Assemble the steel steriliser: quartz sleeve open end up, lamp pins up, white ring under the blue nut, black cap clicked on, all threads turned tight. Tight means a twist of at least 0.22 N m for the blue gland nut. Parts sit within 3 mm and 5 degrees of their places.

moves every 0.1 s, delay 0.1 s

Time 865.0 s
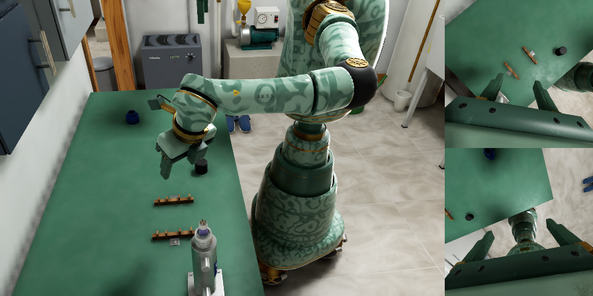C538 R486590542499600500508500600110e515535608 L477625391478594525577501563063e562574391

L482515556488534494500
L482514555487534496500e458494513
L481513554487533498500
L479513554487533499505
L479514554486534501500
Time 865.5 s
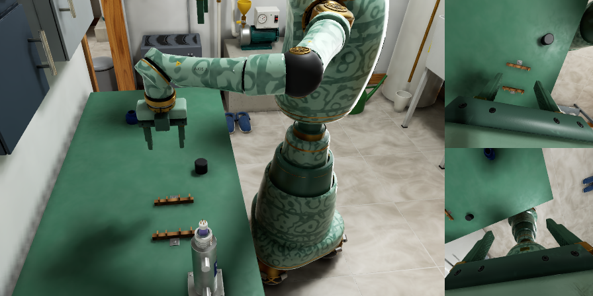C538 R486590542499600500508500600110e515535608 L466633422499600507600501503072e538572398

L478513554487534503500
L477513555488533505500
L477513555488533507500e464503532
L476513555489534509500e468504533
L475512556490534510503
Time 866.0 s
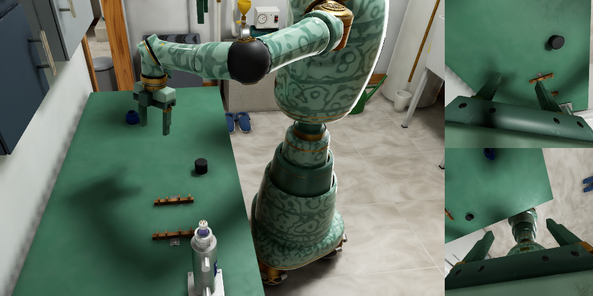C538 R486590542499600500508500600110e515535608 L452641452489598485581500441072e516573414

L474512557492533511500
L473512557494533512500
L473512558495533514500
L474512560496534515500
L474511560498534515500
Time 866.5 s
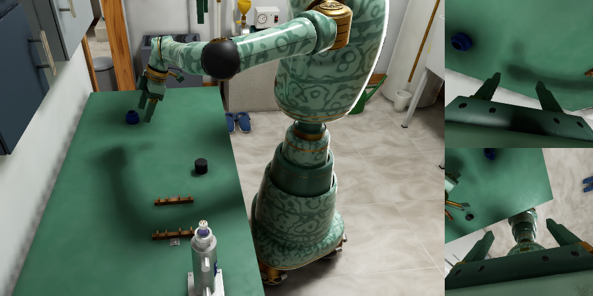C538 R486590542500600500508500600110e515535608 L438648484459590487529500404075e502580432

L475511560500533515500e492517524
L475512560503533515500e493517524
L477514558504531514500
L482521546503522510500
L487528534503514506500
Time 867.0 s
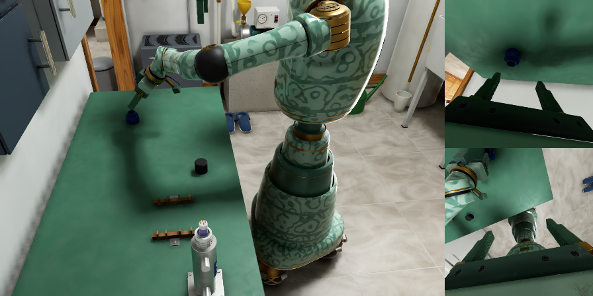C538 R486590542500600500508500600110e515535608 L424656517440577519469500405075e497590448

L491525520502507504500
L495518508
L497509501
hold
hold
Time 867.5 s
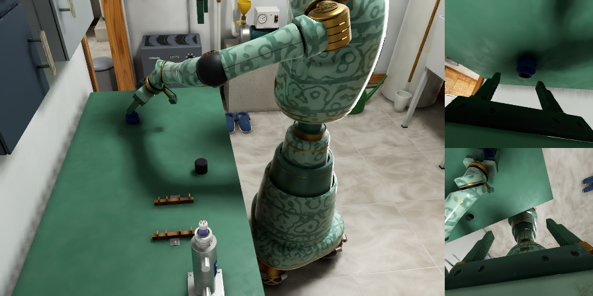C538 R486590542499600500508500600110e515535608 L421666525439574526461500408075e497598459

hold
hold
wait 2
L499504494
L497509490
L493518494501500500500
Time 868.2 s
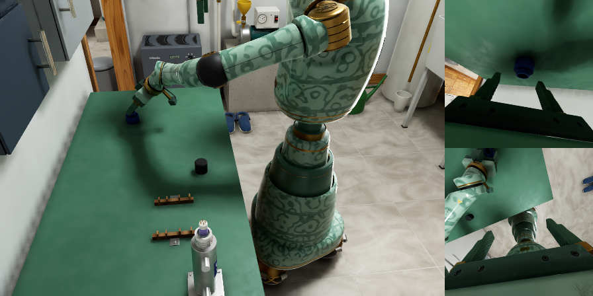C538 R486590542500600500508500600110e515535608 L420667523438574526461500408075e497598458

L489524501
L490521504
L494514503
L497507502
hold
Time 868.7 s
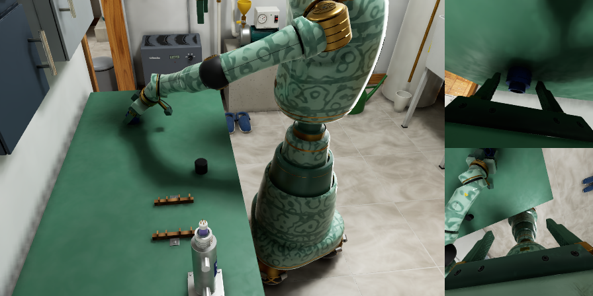C538 R486590542500600500508500600110e515535608 L416677523439574527461501408075e499604466

hold
L500499500500500500460
L500499500500500500460
L500499500500500500460
L501499500500500500490
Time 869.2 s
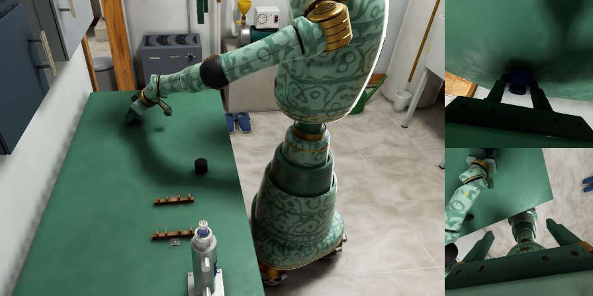C538 R486590542500600500508500600110e515535608 L416678523439574527461501408047e499604467

L501499500500500500490
L500499500500500500490
hold
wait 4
L501492500
L501482499
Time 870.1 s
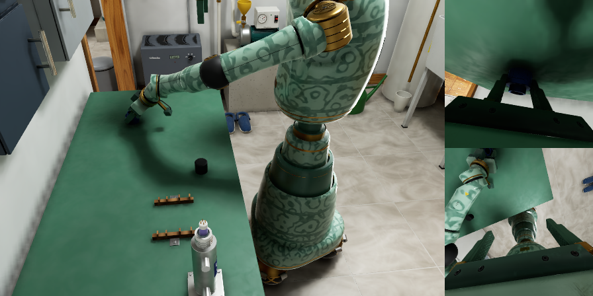C538 R486590542500600500508500600110e515535608 L416678523439574527461501408047e499604467

L502469499500498500500
L504459496500495500500
L510459481499489500500
L517466464499483499500
L521475451500480499500
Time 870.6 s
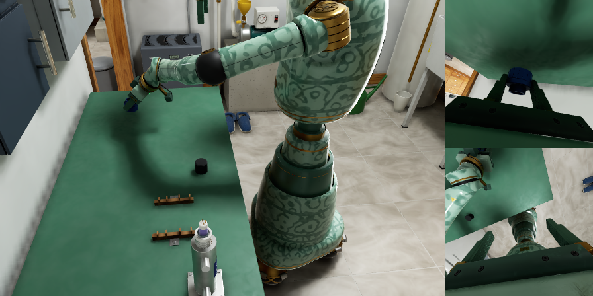C538 R486590542500600500508500600110e515535608 L418661520436574521469500405047e497595456

L522482443500480500500
L522485440499480500500e513489459
L522485441499480499500e515488462
L523486441499480499500e517489464
L523486440499480499500
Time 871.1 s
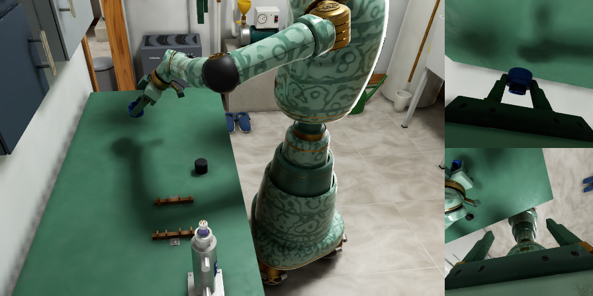C538 R486590542500600500508500600110e515535608 L430650490433574497505501400047e503589433

L523486440499480499500
L524485441499480499500
L525485440499479500500
L524485441500479500500
L524485441500480499500
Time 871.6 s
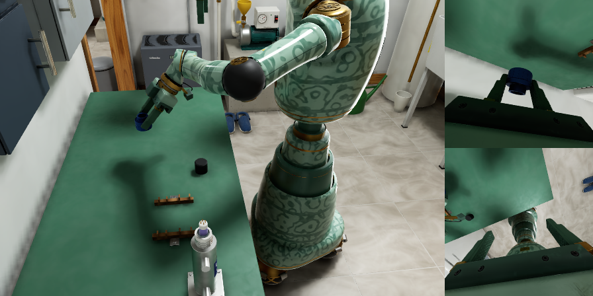C538 R486590542500600500508500600110e515535608 L443642458438574473541501409047e515584415

L525486441499480499500
L525485441499480499500
L525485442499480499500
L525485442499480500500
L526485441499480500500
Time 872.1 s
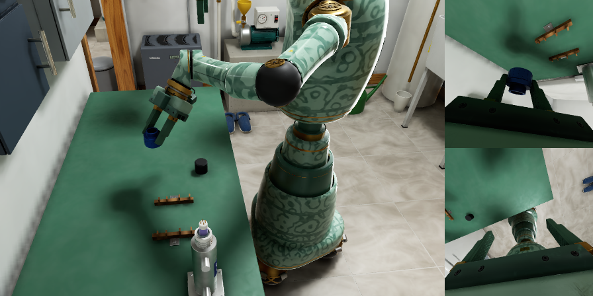C538 R486590542500600500508500600110e515535608 L457634427453574453571501430047e532579401

L526485442500480499500
L526485442500480499500
L526485443500480500500
L526484443499480500500
L526484443499480499500
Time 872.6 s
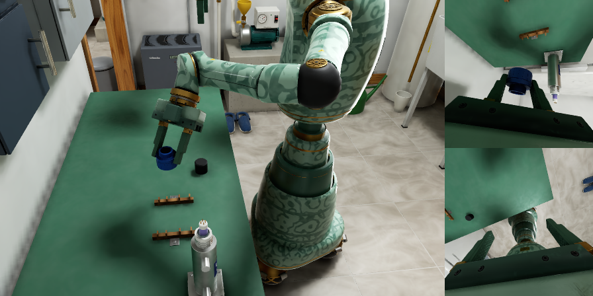C538 R486590542500600500508500600110e515535608 L471626395473575439592501461047e548576394

L527485445500480500500
L531487452500480500500
L534490462499482500500
L529495480499487500500
L521499494499492499500
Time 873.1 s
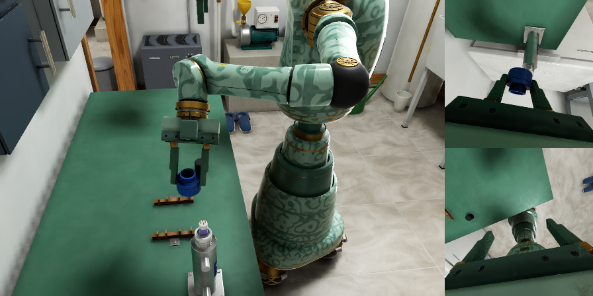C538 R486590542500600500508500600110e515535608 L487619368497574433600501496047e560574391

L511500500500496499500
hold
hold
hold
hold
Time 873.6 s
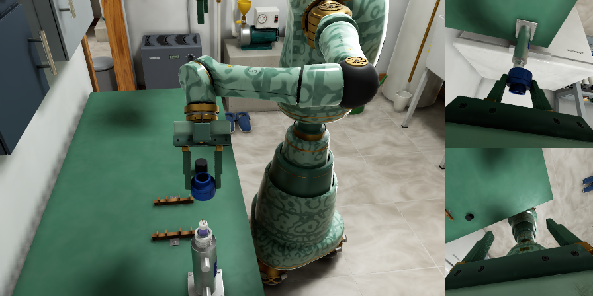C538 R486590542500600500508500600110e515535608 L493619367502574433600500504047e563574391

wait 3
L501500496
L501501489
L500502481
L500502474
L501502472
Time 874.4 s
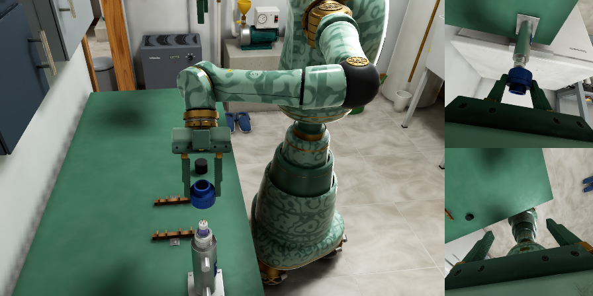C538 R486590542499600500508500600110e515535608 L493620360503574433600500504047e563574391

L501505473
L501512480499500500500
L500519490
L500520496
L500517500
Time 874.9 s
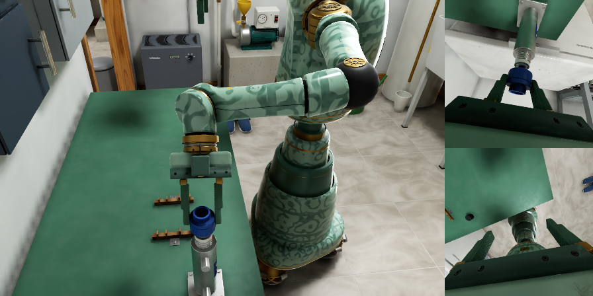C538 R486590542499600500508500600110e515535608 L493626350503574433600499504047e563574391

L501512501
L501506500
L501502500
hold
hold
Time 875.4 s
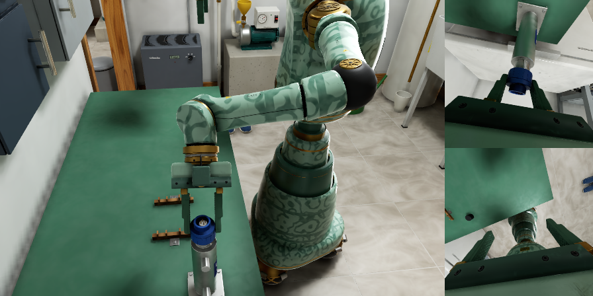C538 R486590542500600500508500600110e515535608 L493631350503574433600500504047e562575391

hold
L500501500
L500503500
L500504500
L500506500
hold
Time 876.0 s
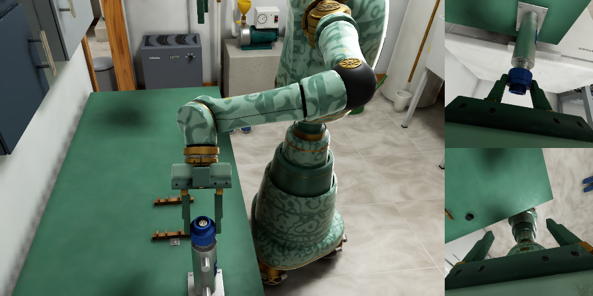C538 R486590542499600500508500600110e515535608 L493632349503574432600500504047e562575391

hold
L500504499
L500501498
L501501498
L502501499
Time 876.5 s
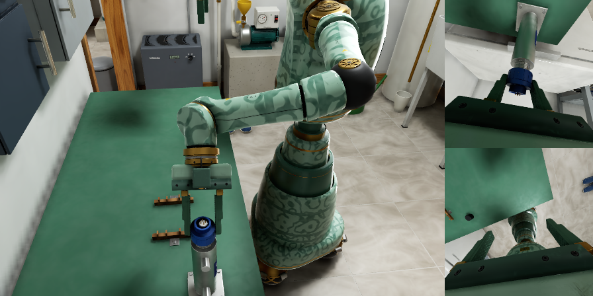C538 R486590542500600500508500600110e515535608 L493632350503574433600500504047e562575391

L502501501
L502501502
L500501503
L499501503
L498501502
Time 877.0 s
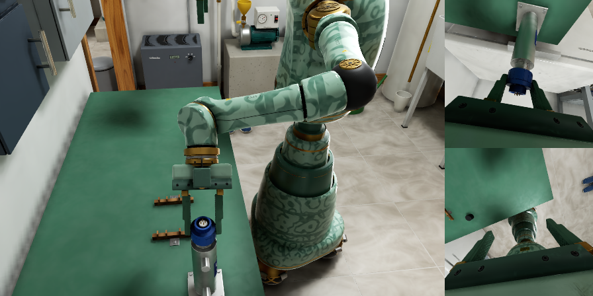C538 R486590542499600500508500600110e515535608 L493632350503573432600500504047e562575391

L497501501
L498501500
L498501499
L499501498
L500501498
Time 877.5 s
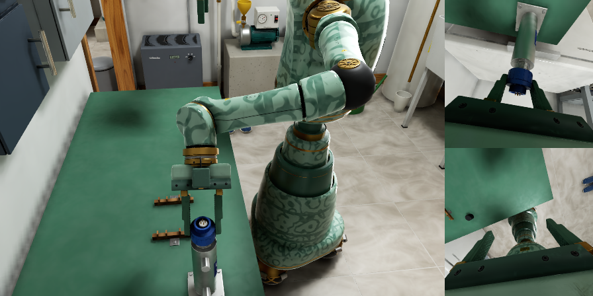C538 R487590542499600500508500600110e515535608 L493632350503574433600499504047e561575391

L500502499
L500502500
hold
L500503500
hold
hold
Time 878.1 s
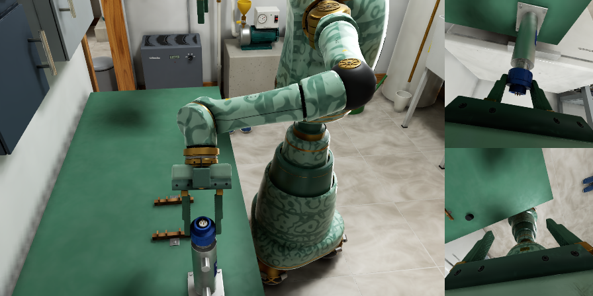C538 R486590542499600500508500600110e515535608 L493632350503573432600500504047e562575391

L500501500
L500500500501500500517
hold
hold
hold
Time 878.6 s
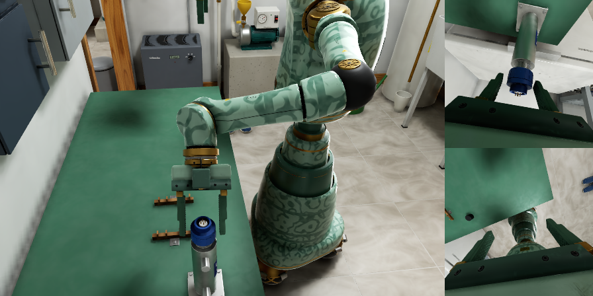C538 R486590542500600500508500600110e515535608 L493632349503574433600500504064e562575391

L501499501501497500500
L502500500506481501500
L502501501511464502500
L501502502513456504500
L501501503513454507500
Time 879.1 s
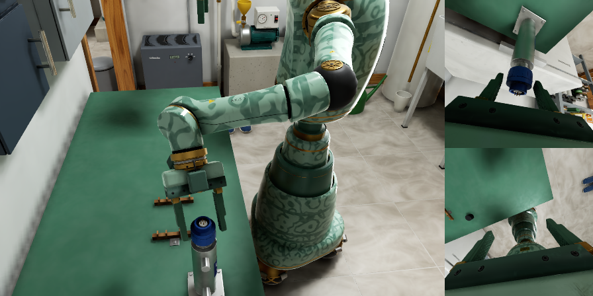C538 R486590542499600500508500600110e515535608 L494633350523581446592500540064e554576393

L501500504511454509500
L501500503509454510500
L500501503507455512500
L499501502505455513500
L500500501502455513500
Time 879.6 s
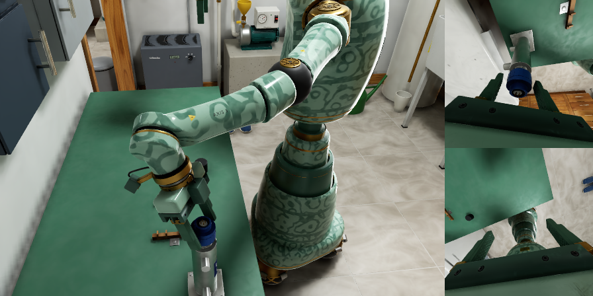C538 R486590542499600500508500600110e515535608 L494633351533594490528500596064e535578400

L500500501500455514500
L500500500497454514500
L499499500495454513500
L499499499494455511500
L500500500494455509500
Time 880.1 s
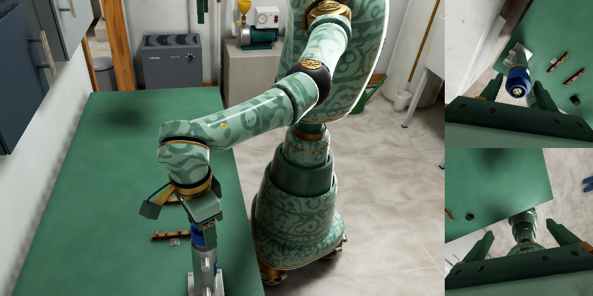C538 R486590542500600500508500600110e515535608 L493634352508600504444501583064e543577396

L500500500495454505500
L501499500498455502500
L500499500500455500500
L500500500501455500500
L500500501501454500500
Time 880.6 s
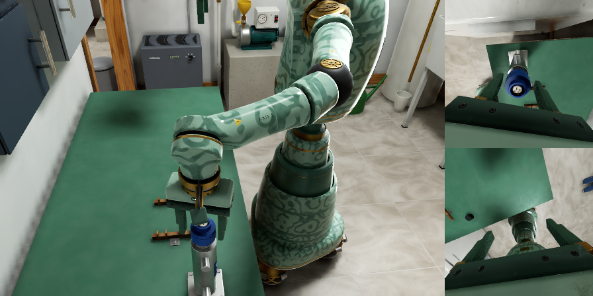C538 R486590542500600500508500600110e515535608 L493634351500600500401500511064e552576393

L501499500500454500500
L501499500500455500500
L501500500500455500500
L500500501500455499500
L500499501500458499500
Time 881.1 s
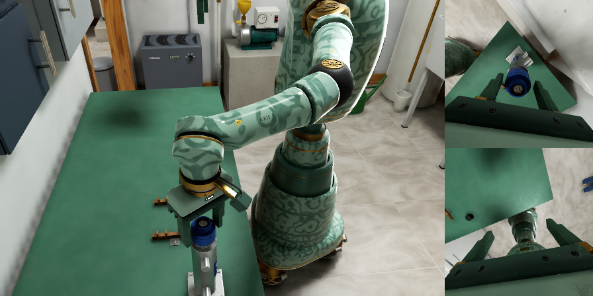C538 R486590542499600500508500600110e515535608 L493634351500600500434500425064e552576393

L500499500500474500500
L501499500500491501500
hold
hold
L500500500
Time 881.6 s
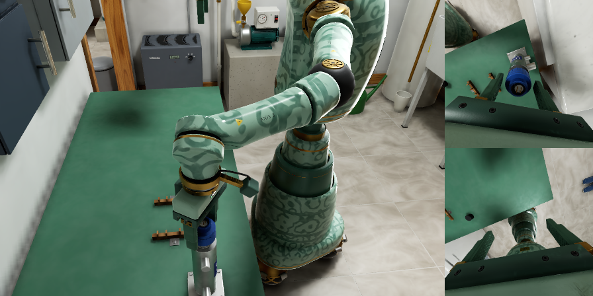C538 R486590542499600500508500600110e515535608 L493634351500600500453500411064e553576393

hold
hold
hold
L502500500
L503501500500500499460
L502501500500500499460
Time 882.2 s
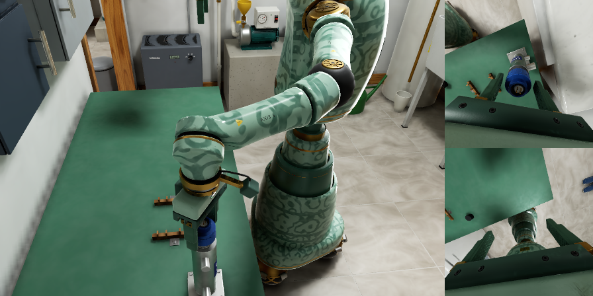C538 R486590542500600500508500600110e515535608 L493634351500600500453500412064e553576393

L500500501500500500460
L500500500500500500490
L500500500500500500490
L500500500500500500490
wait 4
L500501500500522501500
L500501500500544501500
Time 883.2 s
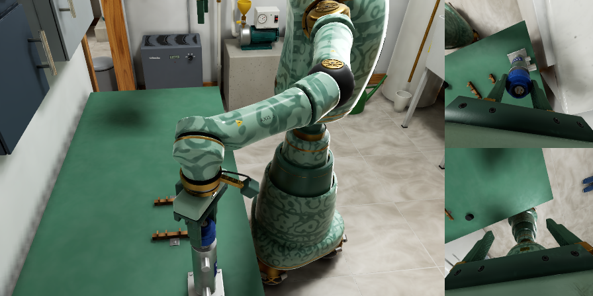C538 R486590542499600500508500600110e515535608 L494634352500600500453500412047e552576393

L500502500500552500500
L500502500500552501500
L500502500500553501500
L500502500500553501500
L500502500500552501500
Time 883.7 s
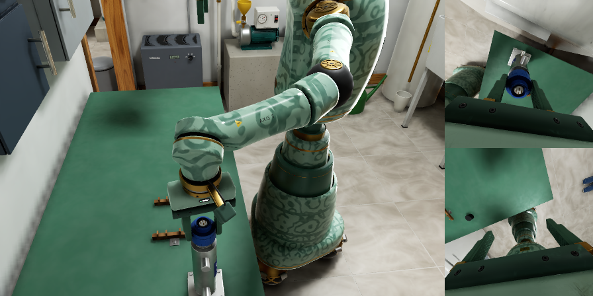C538 R486590542500600500508500600110e515535608 L493634351501600500401501484047e552576393

L500502500500552501500
L500502500500553502500
L501502500500553502500
L501502500500553501500
L501502500500553501500
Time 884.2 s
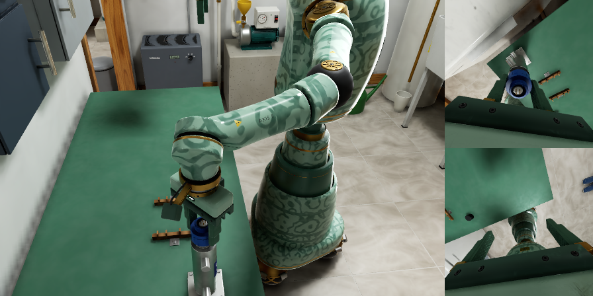C538 R486590542500600500508500600110e515535608 L493634351501600499433501574047e552576393

L501502500500553501500
L501502500500552500500
L501502500500553500500
L501502499500553500500
L501502499500552500500
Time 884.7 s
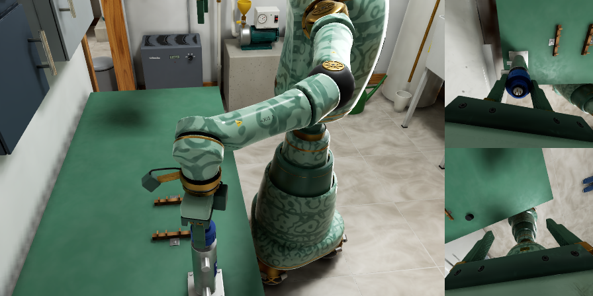C538 R486590542500600500508500600110e515535608 L493635352500600499526501596047e553577393

L501502499500553501500
L501502499500553501500
L501502499500552500500
L501502499500552501500
L501502499500553501500
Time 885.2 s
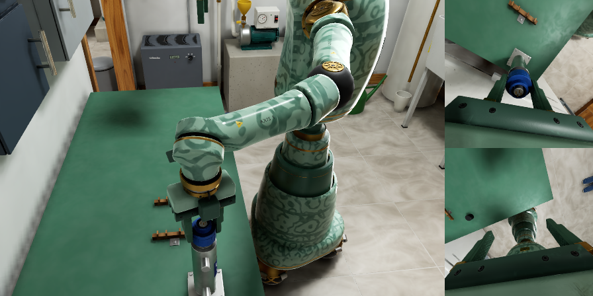C538 R486590542499600500508500600110e515535608 L493635352500600500595500530047e552577393

L501502499499552501500
L500502499499552501500
L500502499500553501500e500498499
L500502499500553501500
L500502499500553501500
